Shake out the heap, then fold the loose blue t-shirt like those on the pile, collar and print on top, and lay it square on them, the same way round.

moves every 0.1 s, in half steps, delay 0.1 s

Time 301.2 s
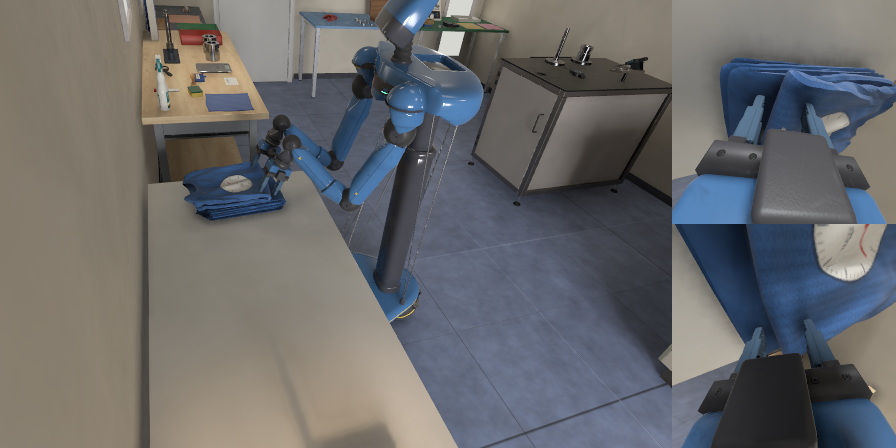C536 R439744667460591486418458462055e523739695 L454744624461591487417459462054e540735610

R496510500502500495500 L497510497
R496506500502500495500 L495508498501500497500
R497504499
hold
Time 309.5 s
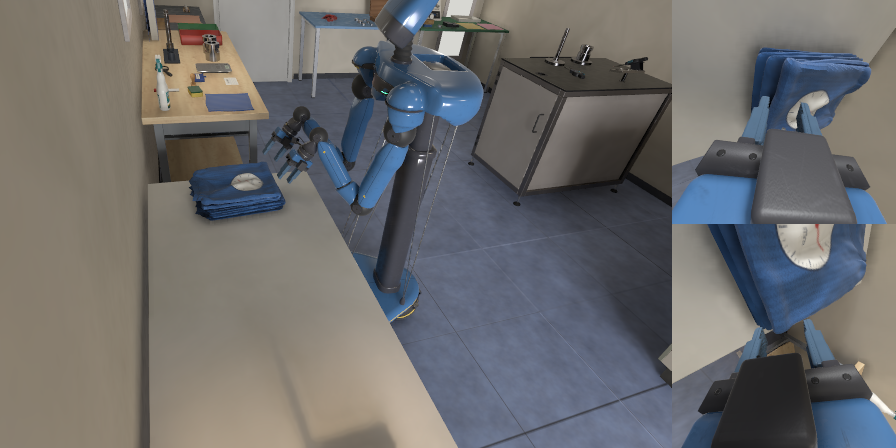C536 R450731676444580478424440475054e536742701 L470732632444582487426443463041e553739610

R479494506479518487500
R477492507477518486500
R477494507477518486500
R480494508477518486500
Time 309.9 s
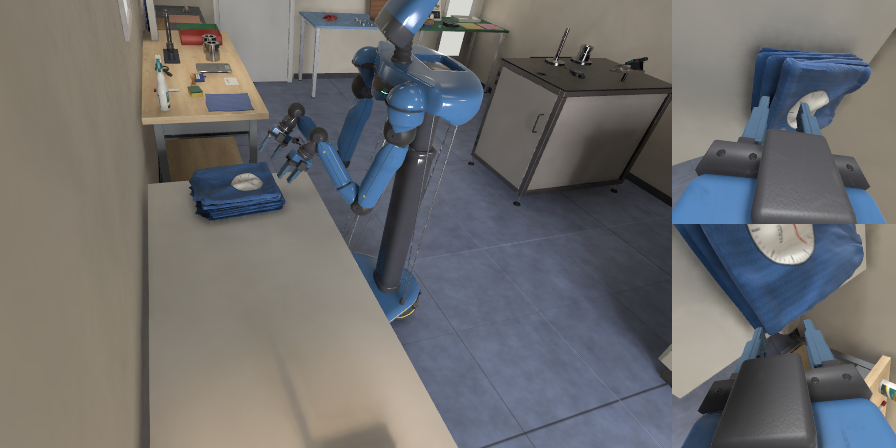C536 R445730677448581472417445495054e529741701 L470732632444582487426443463041e553739610

R480494508476518484500
R478496509476518484500
R477498507474516485500
R477498507474516483500
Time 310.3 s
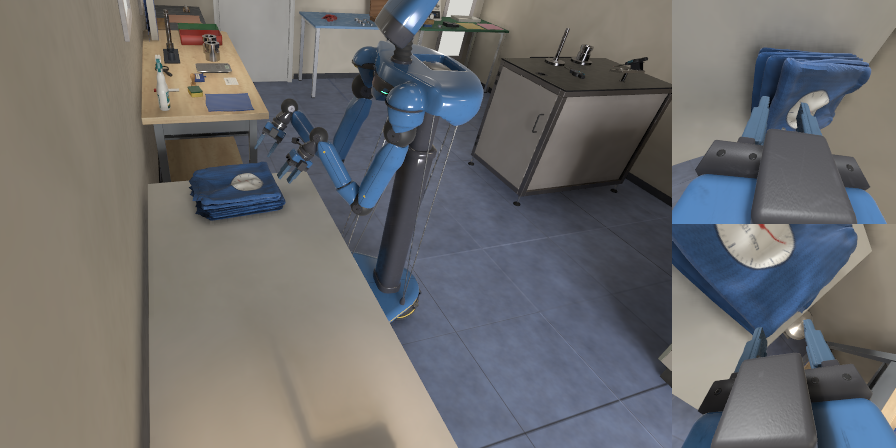C536 R440729679453581464412456516054e523739702 L470732632444582487426443463041e553739610

R478498509475516482500
R479500511475514482500
R477502512477514481500
R475500512476514479500
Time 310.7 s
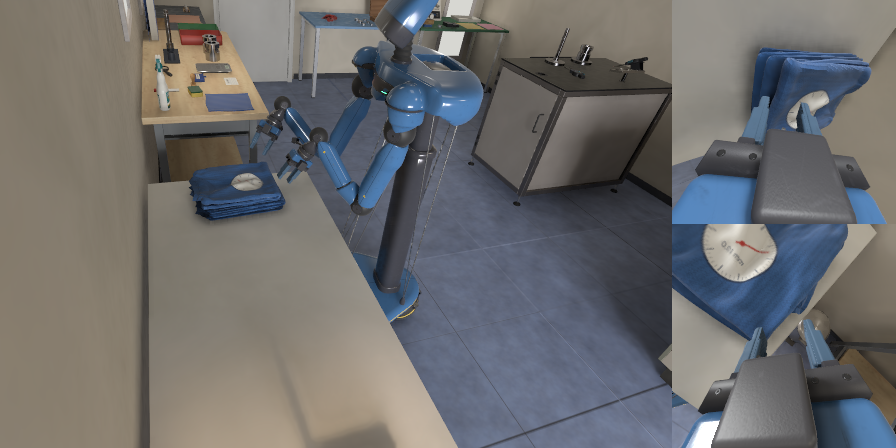C536 R435729681460578453410474534054e517737705 L470732632444582487426443463041e553739610

R475502512476512479500
R473504513478512479500
R473504513478512477500
R476504514478512477500
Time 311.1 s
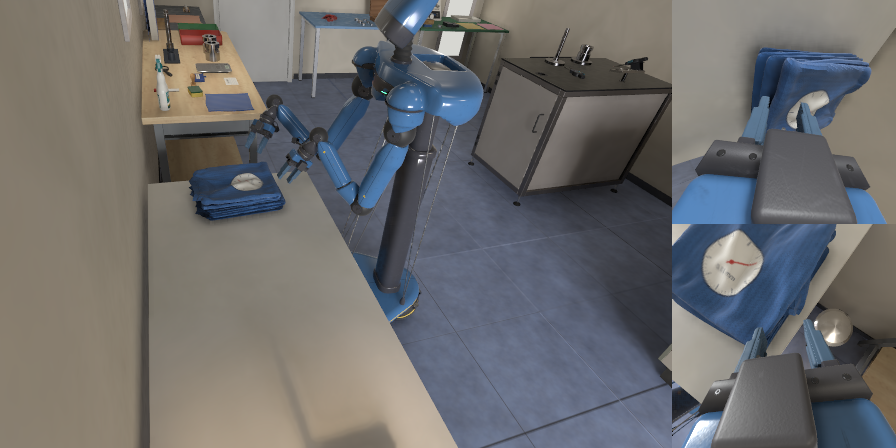C536 R429729684467575443411496546054e511735708 L470732632444582487426443463041e553739610

R477504514479512476500
R477504512479510474500
R479506511481510473500
R480506508481510473500
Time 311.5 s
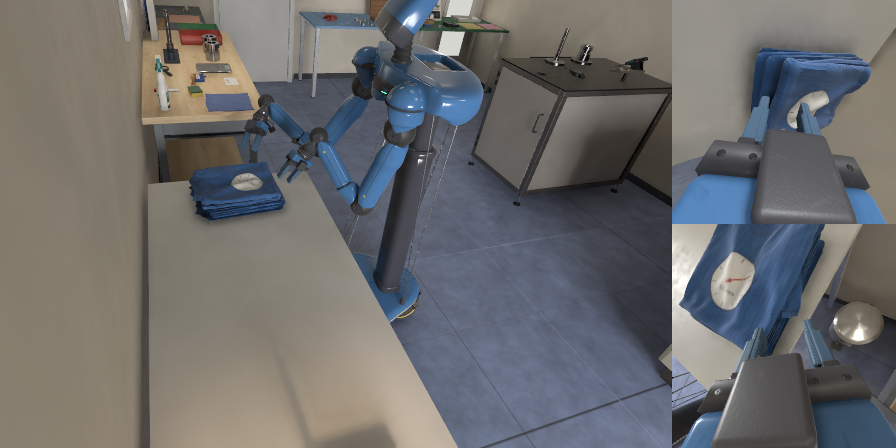C536 R424730687476570433417521552054e504731712 L470732632444582487426443463041e553739610

R483506507481510473500
R485504506482510473500
R487506505482512473500
R489508505482512473500
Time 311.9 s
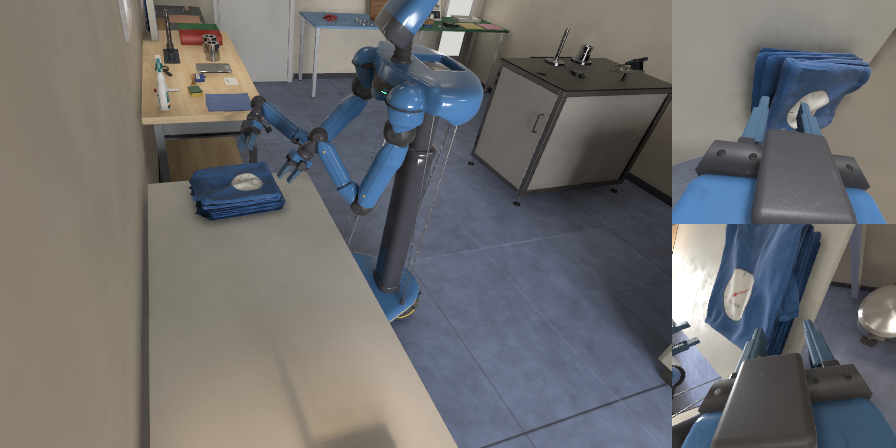C536 R420732688485564424428545553054e499728715 L470732632444582487426443463041e553739610

R489508505482512473500
R486508503484512472500
R486510503484512472500
R488512503484512472500
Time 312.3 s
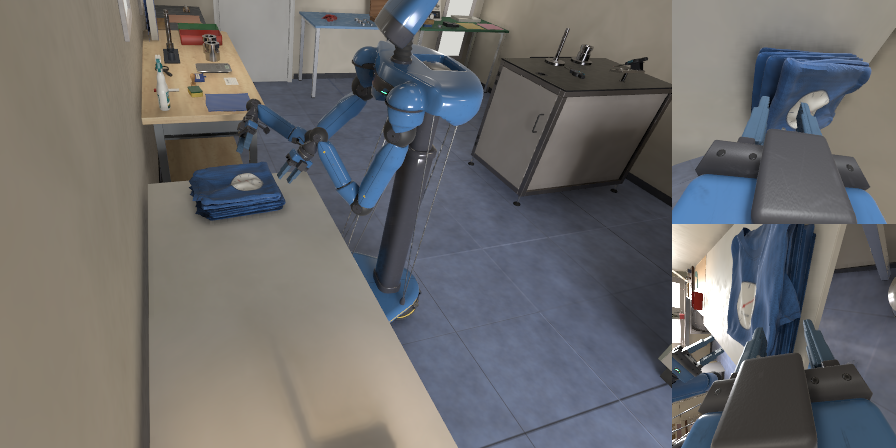C536 R417734689490556417445566551054e496725717 L470732632444582487426443463041e553739610

R490514502484512472500
R488512503484514472500
R491514504486514471500
R492516501486514471500
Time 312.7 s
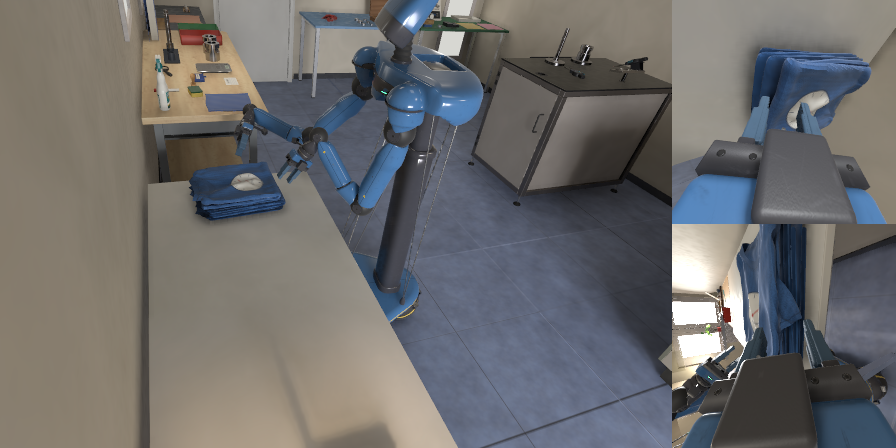C536 R414737690493546412467582546054e493723719 L470732632444582487426443463041e553739610

R494514500487512473500
R494512500490510476500
R496510500494508481500
R498508501495506483500
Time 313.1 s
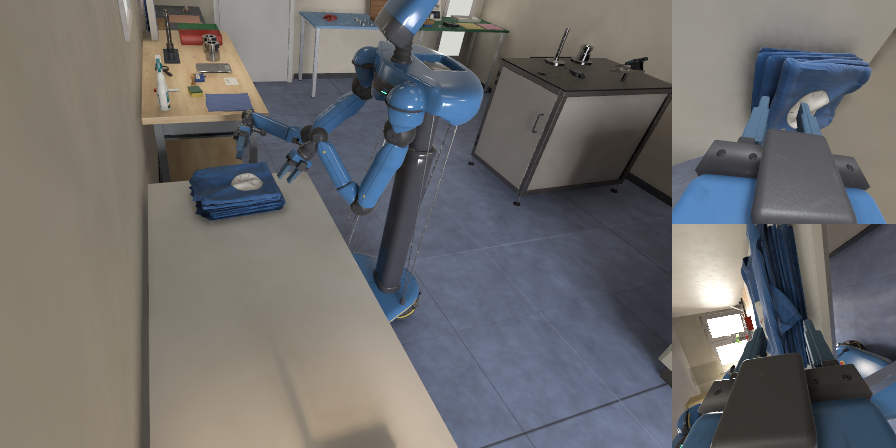C536 R412740690494539408489591539054e492722720 L470732632444582487426443463041e553739610

R498506501498504486500
R498504501500502489500
R500502500500502494500
hold
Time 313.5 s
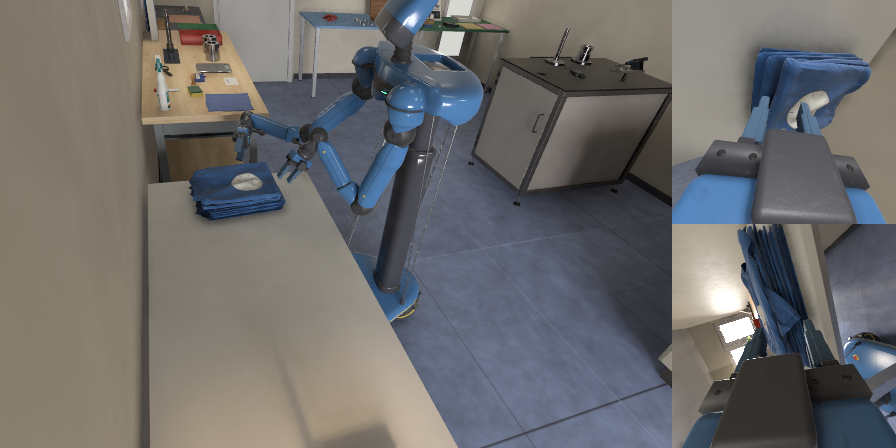C536 R412742690495537407501593538054e491721721 L470732632444582487426443463041e553739610

hold
R502496495500498500514
R503492492
R504486488498496501500
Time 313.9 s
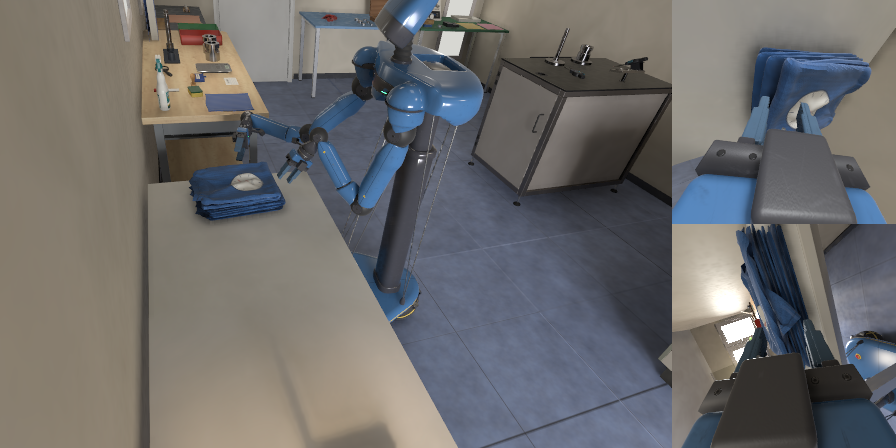C536 R412741690496537407502593537054e491721721 L470732632444582487426443463041e553739610

R504484483498494501500
R504482479497494499500
R507482475497494499500
R508484473496492500500
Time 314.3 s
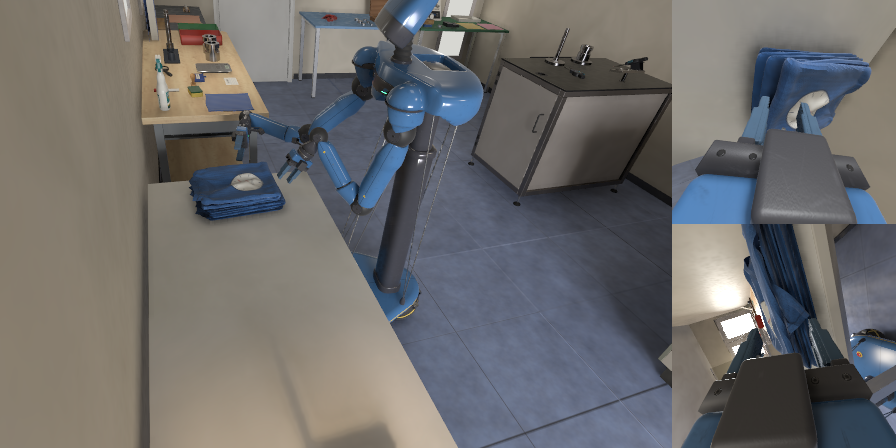C536 R413738686499536407500593536068e490720719 L470732632444582487426443463041e553739610

R508490471496490500500
R507494469496490500500
R508496471496492500500
R507498474498492501500
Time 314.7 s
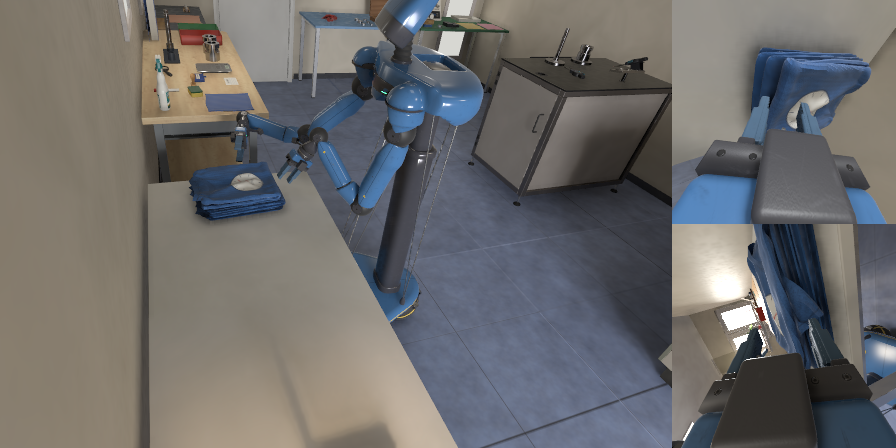C536 R414736680506533406498594533068e489720717 L470732632444582487426443463041e553739610

R506498478498494501500
R504498483497496499500
R503500486497496499500
R501498493
